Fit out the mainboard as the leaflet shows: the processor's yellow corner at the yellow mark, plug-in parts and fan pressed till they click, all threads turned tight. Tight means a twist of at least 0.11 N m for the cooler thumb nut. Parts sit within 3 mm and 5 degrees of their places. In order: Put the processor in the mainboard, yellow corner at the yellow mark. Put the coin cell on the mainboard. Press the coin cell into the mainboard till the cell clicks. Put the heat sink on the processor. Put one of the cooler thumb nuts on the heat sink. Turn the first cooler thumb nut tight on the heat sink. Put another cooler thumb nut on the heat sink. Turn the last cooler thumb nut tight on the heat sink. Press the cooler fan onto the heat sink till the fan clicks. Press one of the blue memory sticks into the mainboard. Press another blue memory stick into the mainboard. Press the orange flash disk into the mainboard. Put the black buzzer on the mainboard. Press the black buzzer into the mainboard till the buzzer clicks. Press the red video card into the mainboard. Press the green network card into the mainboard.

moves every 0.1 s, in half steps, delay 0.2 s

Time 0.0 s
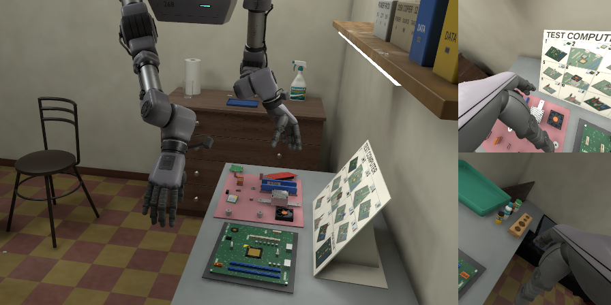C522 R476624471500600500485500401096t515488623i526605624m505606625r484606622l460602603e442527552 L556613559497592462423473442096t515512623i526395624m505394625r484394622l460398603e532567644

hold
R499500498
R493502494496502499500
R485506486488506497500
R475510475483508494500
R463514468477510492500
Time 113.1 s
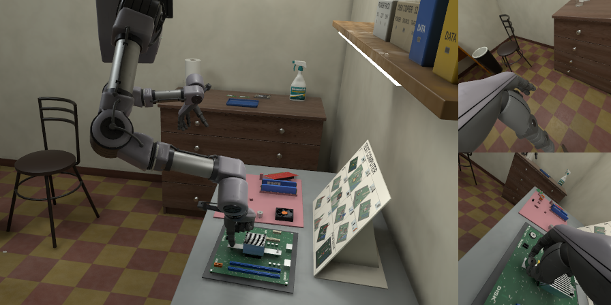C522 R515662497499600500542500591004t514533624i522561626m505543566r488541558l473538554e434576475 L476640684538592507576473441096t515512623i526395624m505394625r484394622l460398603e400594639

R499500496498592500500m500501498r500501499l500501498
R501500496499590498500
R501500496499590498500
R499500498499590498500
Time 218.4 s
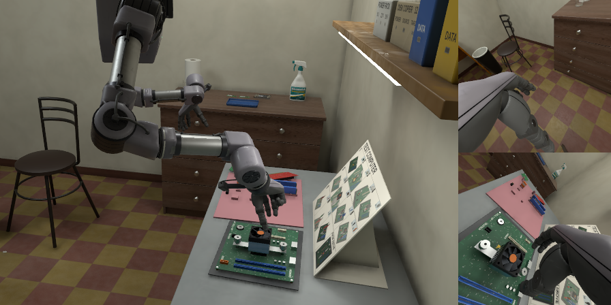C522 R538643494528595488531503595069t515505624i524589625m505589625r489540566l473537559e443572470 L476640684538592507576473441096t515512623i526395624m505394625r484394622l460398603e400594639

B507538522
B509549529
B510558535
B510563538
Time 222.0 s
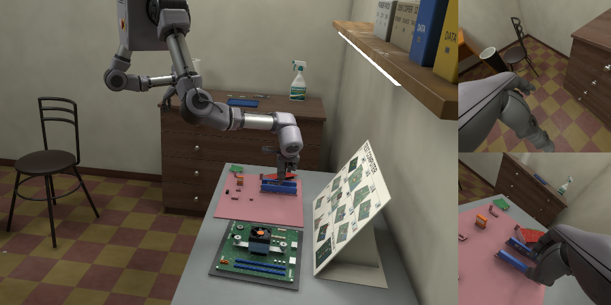C522 R560659588500600502515498599020t515529624i522564625m505564625r489540567l473537559e483584559 L447640756535592516589473463096t515512623i526395624m505394625r484394622l460398603e386594693

R500522502
R500514500
R500506498
hold
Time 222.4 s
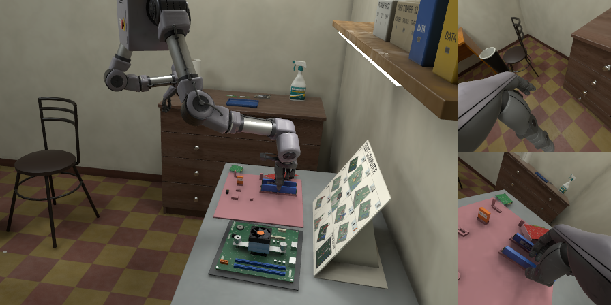C522 R559664589500600502515498599021t515529624i522565625m505565626r489540567l473537559e484585562 L447640756535592516589473463096t515512623i526395624m505394625r484394622l460398603e386594693

hold
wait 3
R500500498
hold
hold
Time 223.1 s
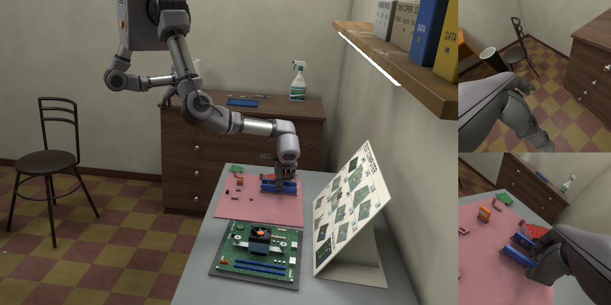C522 R559664588500600502515498599021t515529624i522565625m505565626r489540567l473537559e484585562 L447640756535592516589473463096t515512623i526395624m505394625r484394622l460398603e386594693

R500500500
hold
Rt500502500i500499500m500498500
Rt500505500i500496500m500495500
Rt500505500m500494500
Rt500505500i500496500m500494500
Rt500504500i500496500m500494500
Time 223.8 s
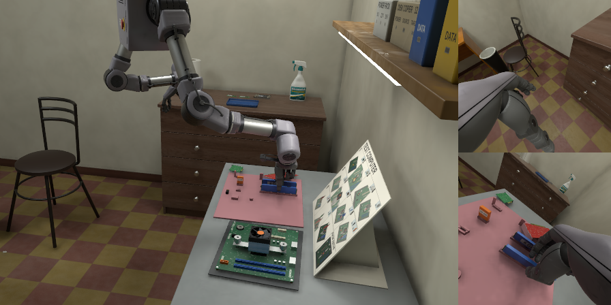C522 R559664588500600502515498599013t515533624i522562625m505560626r489540567l473537559e484585562 L447640756535592516589473463096t515512623i526395624m505394625r484394622l460398603e386594693

Rt500504500i500496500m500494500
Rt500504500i500496500m500497499
Rt499500500i500496500m500500499
Ri500496500
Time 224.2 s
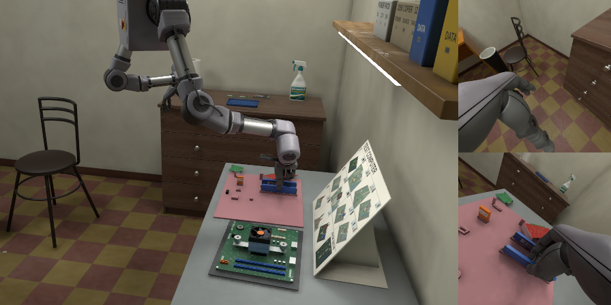C522 R559664588500600502515498599005t515536625i521557625m505556626r489540567l473537559e484585562 L447640756535592516589473463096t515512623i526395624m505394625r484394622l460398603e386594693

Rt500503499i500499500m500498499
Rt501509498i500498499m500495499r500500499
Rt502514496i500496498m500493498r500500497l500500498
Rt502516494i499493497m500492496
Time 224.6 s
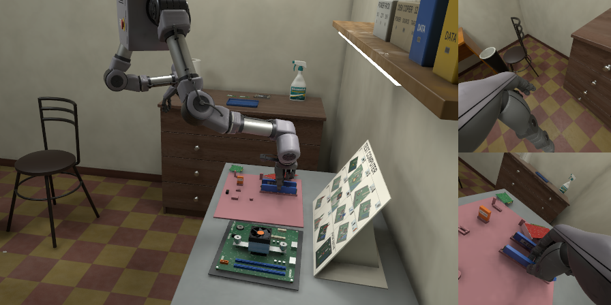C522 R559664588500600502515498599004t515537625i521556626m505556626r489540566l473537559e484585562 L447640756535592516589473463096t515512623i526395624m505394625r484394622l460398603e386594693

Rt502515495r500500497l500500497
Rm500491496r500500497
Rr500500497l500500498
Rr500500497l500500498
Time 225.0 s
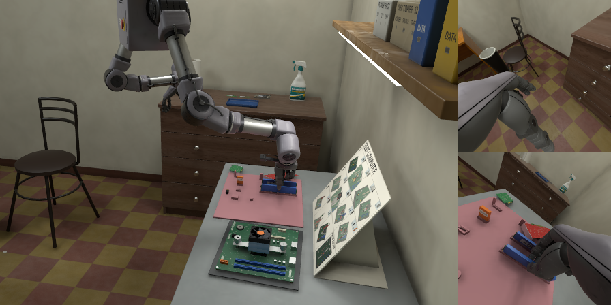C522 R559664588500600502515498599002t515538624i521555625m505555625r489540563l473537556e484585562 L447640756535592516589473463096t515512623i526395624m505394625r484394622l460398603e386594693

R500496500
R500478498500502500500r500501497l500501498
R499458498500508500500
R498454491498528501500r500501497l500501498
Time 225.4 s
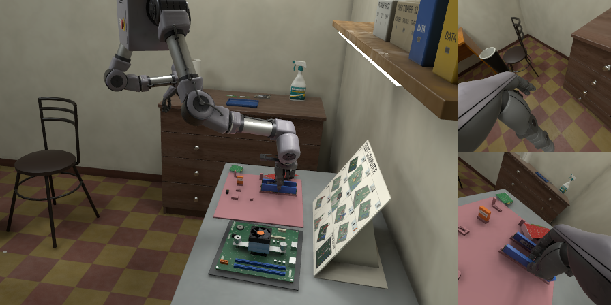C522 R559662588500600502515498599002t515538624i521555625m505555626r489540559l473538554e484585561 L447640756535592516589473463096t515512623i526395624m505394625r484394622l460398603e386594693

R495462488500552502500
R491470479500570502500
R488476466500578500500r500501499l500501499
R487482445500582500500
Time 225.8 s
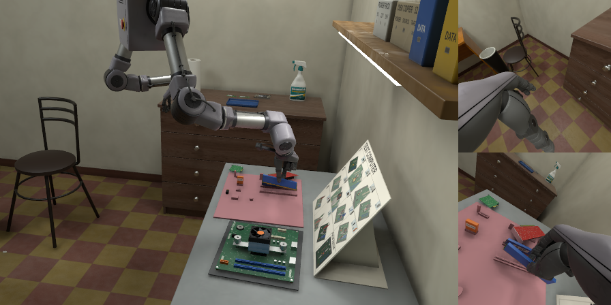C522 R558654586499600501546500589002t515538624i521556625m505554626r488541556l473539552e474580550 L447640756535592516589473463096t515512623i526395624m505394625r484394622l460398603e386594693

R483486428500582500500
R482488417500580500500
R479488410500578500500
R477490403500578500500
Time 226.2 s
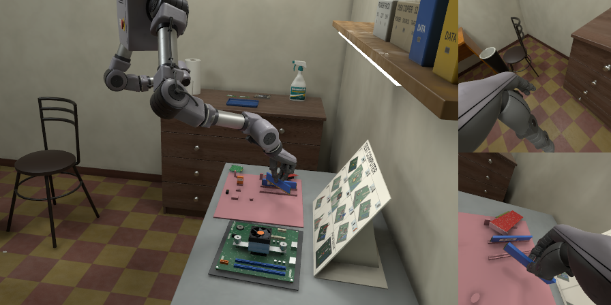C522 R555650572499600501587500549002t515538624i521556625m505554626r488542556l472539552e462571539 L447640756535592516589473463096t515512623i526395624m505394625r484394622l460398603e386594693

R477492395498576500500
R473494384498574500500
R473496376498572500500
R473498369498568500500
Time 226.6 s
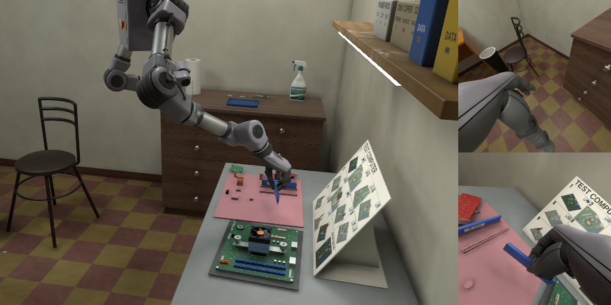C522 R550648551500600501600500498002t515538624i521556625m505554626r488542556l472539552e457560531 L447640756535592516589473463096t515512623i526395624m505394625r484394622l460398603e386594693

R474500374498562500500
R479500404500546500500
R487498437500530500500
R494498467500516500500
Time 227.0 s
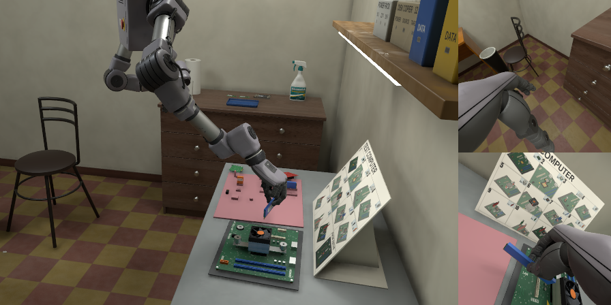C522 R545648527500600501591500458002t515538624i521556625m505554626r488542556l472539552e460548525 L447640756535592516589473463096t515512623i526395624m505394625r484394622l460398603e386594693

hold
hold
hold
R500500500
R500500498498502500500
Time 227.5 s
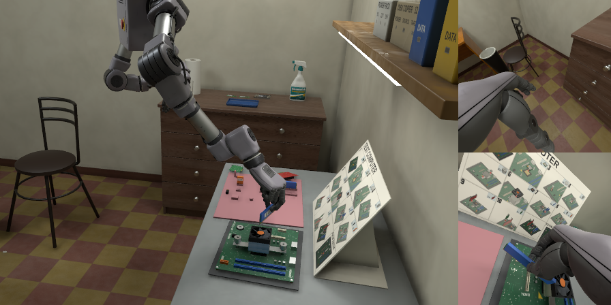C522 R544648523500600501587500451002t515538624i521556625m505554626r488542556l472539552e461546524 L447640756535592516589473463096t515512623i526395624m505394625r484394622l460398603e386594693

R496492491493510494500
R493480480487518486500
R485464461480534474500
R481452446474550465500
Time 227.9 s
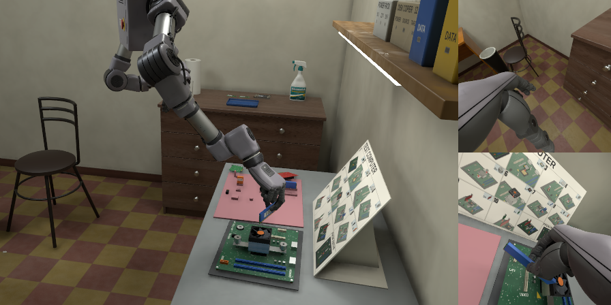C522 R543646521505600496584494446002t515538624i521556625m505554626r488542556l472539552e461545523 L447640756535592516589473463096t515512623i526395624m505394625r484394622l460398603e386594693

R480458433478560466500
R478470422485568469500
R479486412498576477500
R478502406508578484500
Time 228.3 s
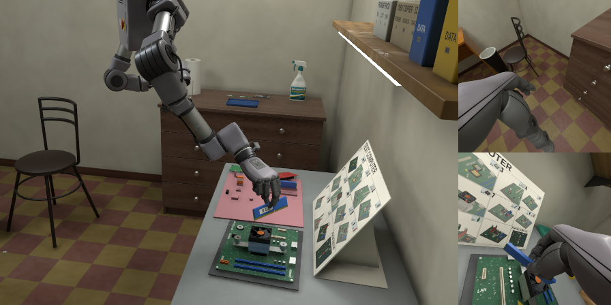C522 R540638507521595476552468421002t515538624i521556625m505554626r488542556l472539552e458545523 L447640756535592516589473463096t515512623i526395624m505394625r484394622l460398603e386594693

R482522407520574495500
R483542413530568505500
R487558422537560516500
R490570432542554521500
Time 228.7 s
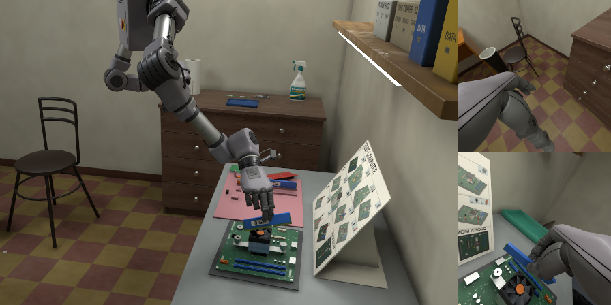C522 R536641488514597478504477403002t515538624i521556625m505554626r488542556l472539552e462551526 L447640756535592516589473463096t515512623i526395624m505394625r484394622l460398603e386594693

R494568457535538515500
R498562483523520508500t500514495m500492495r500501500l500501499
R497542497
hold
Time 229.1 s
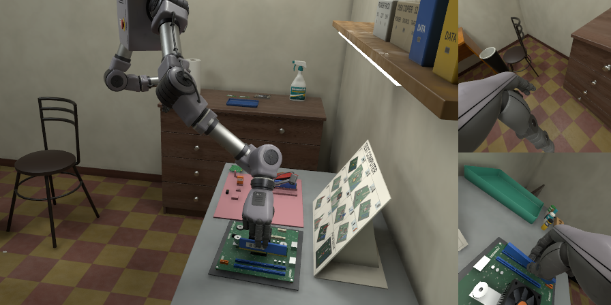C522 R534654479501600499478499402002t515538624i521556625m505554626r488543556l472540551e473566537 L447640756535592516589473463096t515512623i526395624m505394625r484394622l460398603e386594693

R500504502
hold
hold
hold
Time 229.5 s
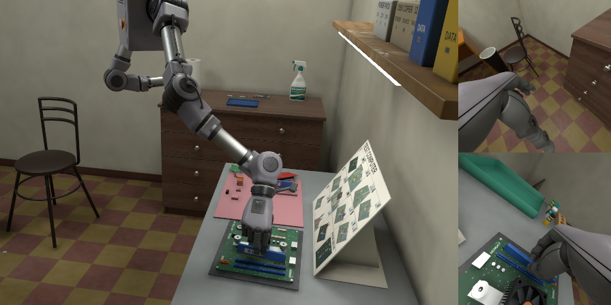C522 R533657479501600500478500402002t515538624i521556625m505554625r488543556l472540551e474569539 L447640756535592516589473463096t515512623i526395624m505394625r484394622l460398603e386594693

R502508499504496501500
R502514499508492502500
R502520499508492502500
R500520500506496501500
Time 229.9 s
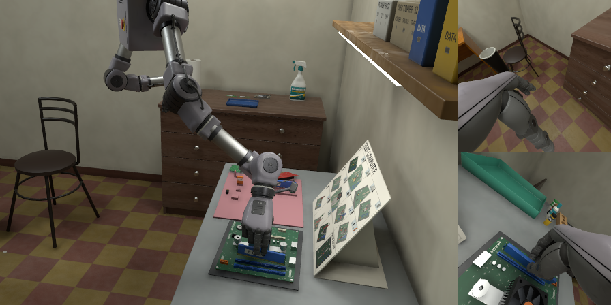C522 R534658479500600502481502402002t515538624i521556625m505554625r488543556l472540551e475570540 L447640756535592516589473463096t515512623i526395624m505394625r484394622l460398603e386594693

R500516502
R500510500
hold
hold
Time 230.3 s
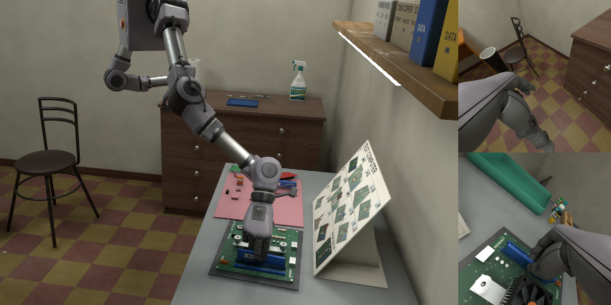C522 R534661479499600505482505402002t515538624i521556625m505555625r488543556l472540551e478572542 L447640756535592516589473463096t515512623i526395624m505394625r484394622l460398603e386594693

hold
R498504501t502518494i499491497m500489495
R497508505t504529486i499485493m500484491r500499501l500499501
R494516507t506536480i498481491m500481488
